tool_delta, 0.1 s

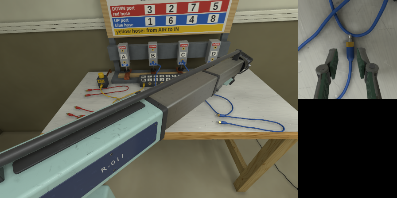R 373 524 717, -40 91 14, 31 0 95, 32. Base. Camera 563, -3 62 78, 100 5 0

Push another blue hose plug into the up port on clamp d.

R499505517500500500500 B500500500
